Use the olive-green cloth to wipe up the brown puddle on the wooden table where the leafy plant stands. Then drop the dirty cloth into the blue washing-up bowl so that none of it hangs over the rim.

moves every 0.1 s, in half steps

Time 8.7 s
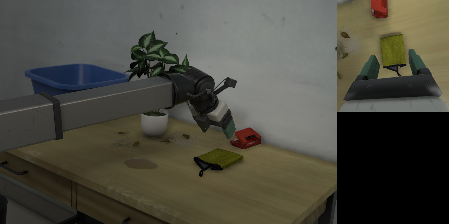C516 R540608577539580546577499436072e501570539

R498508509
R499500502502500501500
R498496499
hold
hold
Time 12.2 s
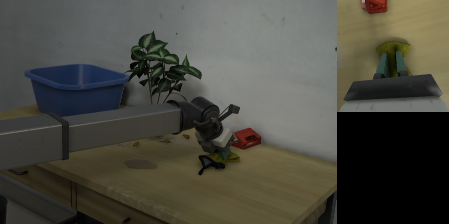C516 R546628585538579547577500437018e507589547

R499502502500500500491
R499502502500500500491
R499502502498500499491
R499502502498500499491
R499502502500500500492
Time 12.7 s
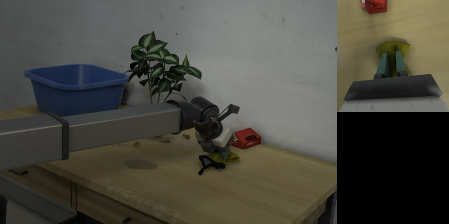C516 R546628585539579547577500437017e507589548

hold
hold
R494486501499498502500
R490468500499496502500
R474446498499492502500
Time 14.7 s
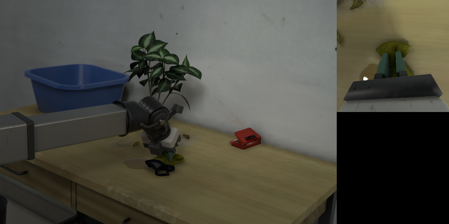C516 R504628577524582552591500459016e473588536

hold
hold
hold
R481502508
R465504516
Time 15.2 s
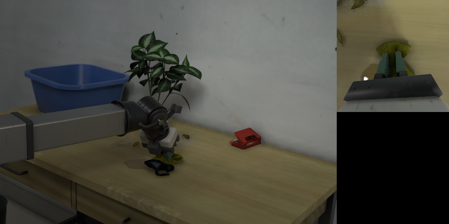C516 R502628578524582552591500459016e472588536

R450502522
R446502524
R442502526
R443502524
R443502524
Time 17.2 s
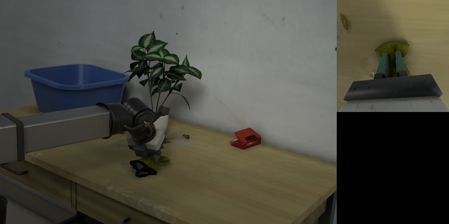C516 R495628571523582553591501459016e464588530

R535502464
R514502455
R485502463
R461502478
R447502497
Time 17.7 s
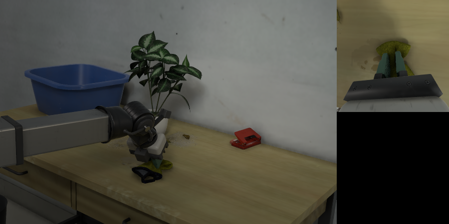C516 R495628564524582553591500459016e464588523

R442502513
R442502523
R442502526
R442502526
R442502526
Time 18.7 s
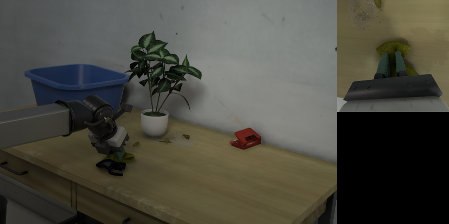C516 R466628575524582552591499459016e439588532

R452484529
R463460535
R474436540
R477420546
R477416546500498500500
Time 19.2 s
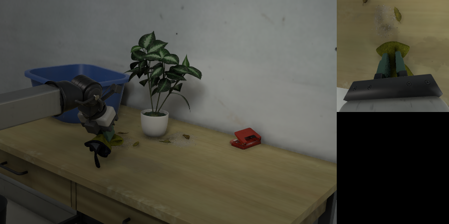C516 R458615585523582552591500459016e431578540

R482430537
R486450527
R493472515
hold
hold
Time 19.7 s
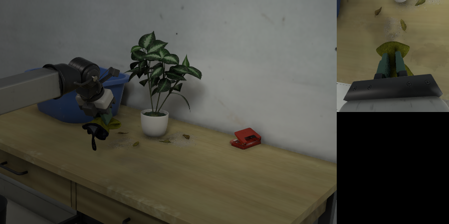C516 R456606590523582552591500459016e429569545

hold
hold
hold
R499498502
hold
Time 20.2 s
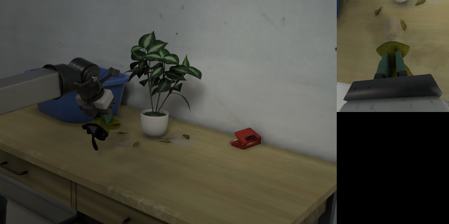C516 R456606590523582552591500459016e430569545

R497498500
R497498500
hold
hold
hold
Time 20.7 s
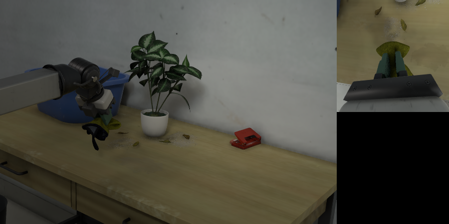C516 R456607590523582552591500459016e429569545

hold
hold
hold
hold
hold
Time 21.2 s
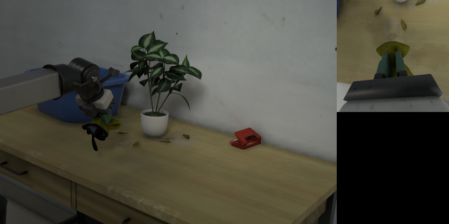C516 R456607590523582552591500459016e429569545

hold
hold
hold
hold
R496496502
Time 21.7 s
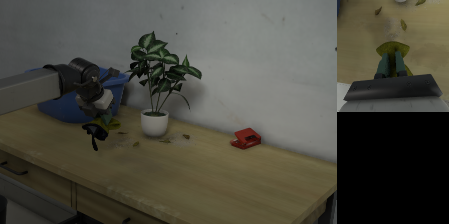C516 R456607590523582552591500459016e429569545

R490484507500498500500
R479468514500496500500
R464446523500494500500
R451430531501492498500
R443418537501492498500
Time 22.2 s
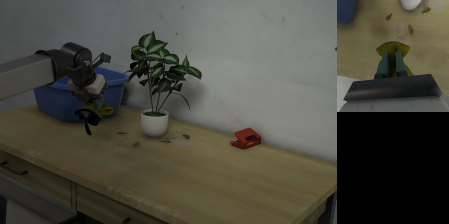C516 R448595595521582553593500463016e424560549

R441414543502492501500
R442414552502490501500
R446416560503490500500
R452422569501490498500
R459430579500490500500
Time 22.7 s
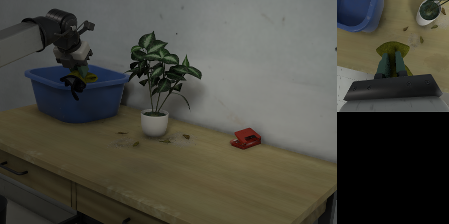C516 R435574610518582555595500470016e414542561

R472448592502490501500
R486462603503490500500
R499480610503490500500
R502494612503490500500
R500500611502490501500
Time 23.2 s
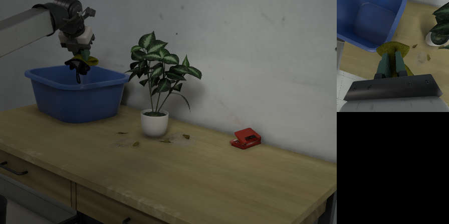C516 R433568637513581558597500478016e415535586

R492500612500490500500
R483498613501490498500
R477498611501490498500
R470498608503490500500
R465500607502490501500
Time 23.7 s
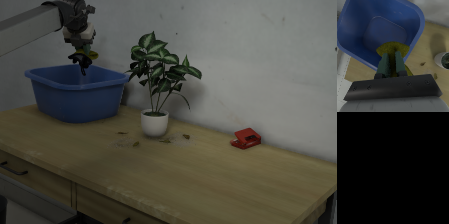C516 R428568666509580559599500485016e414534613

R462508605502490501500
R459520602501490498500
R464540593501490498500
R466560583503490500500
R474580566502490501500
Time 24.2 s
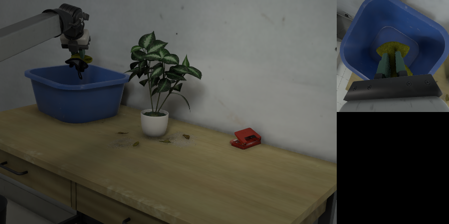C516 R420579690504579561600500493016e409542637

R479590550500490500500
R482600537500490500500
R486602527503490500500
R492600517503492500500
R495590509500492500500
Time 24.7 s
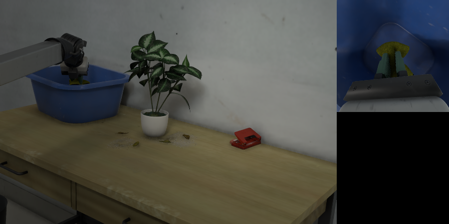C516 R416605698500579562600500500016e407566645

R496568505500494500500
R496546502500494500500
R497520500
hold
hold
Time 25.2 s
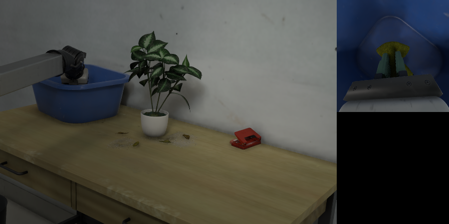C516 R416614699498579561600500503016e408576646

hold
hold
hold
hold
hold
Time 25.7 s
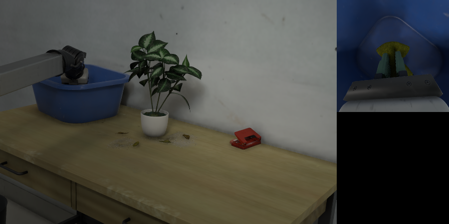C516 R416614699498579561600500503016e408576646

hold
hold
hold
hold
hold
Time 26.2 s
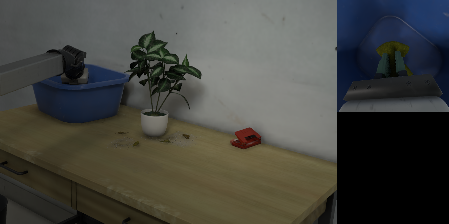C516 R416614699498579561600500503016e408576646

R498496499500500500531
R498496499500500500540
R499494502500500500540
R499492502500500500540
R498478499
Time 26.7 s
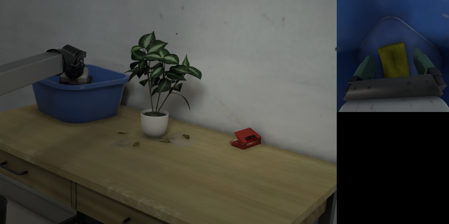C516 R416613699498579561600500503094e408576646

R498462496
R499438494
R500418493
R499404484
R499396479
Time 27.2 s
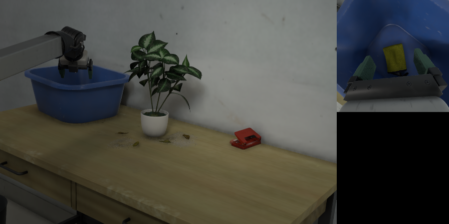C516 R416594696498579561600500503094e408561644

R499396469
R501400463
R500412457
R500424457
R500442464
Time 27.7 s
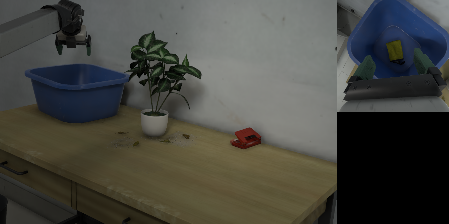C516 R416571686498579561600500503094e408539635

R500460474
R500480487
hold
hold
hold
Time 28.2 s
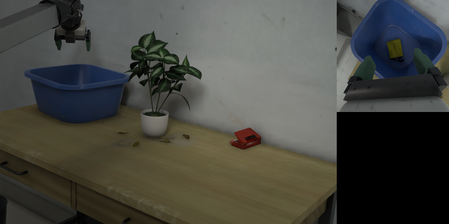C516 R416568684498579561600500503094e408535632

hold
hold
hold
hold
hold
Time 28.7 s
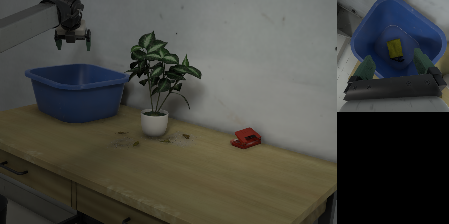C516 R416568684498579561600500503094e408535632

hold
hold
hold
hold
hold
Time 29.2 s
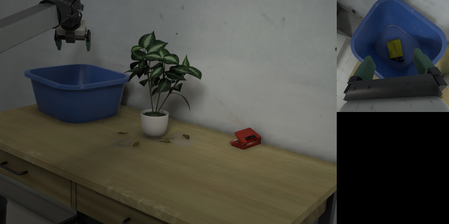C516 R416568684498579561600500503094e408535632

hold
hold
hold
hold
hold
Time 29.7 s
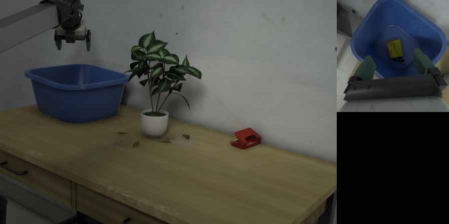C516 R416568684498579561600500503094e408535632

done
